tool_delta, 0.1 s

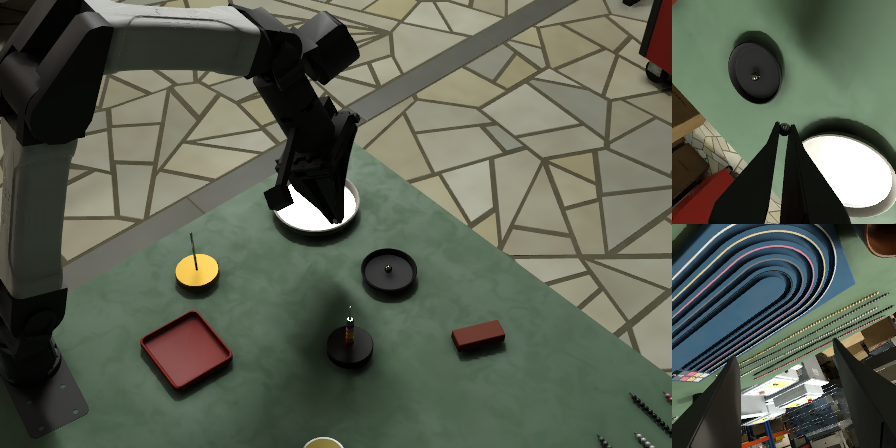R 183 768 253, 48 81 34, -32 -20 93, 75. L -1 815 796, 43 90 -8, -85 43 32, 9. Camera 898, 0 72 69, 100 0 0

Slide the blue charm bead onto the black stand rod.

R500500500500500500500 L529483495507523484495
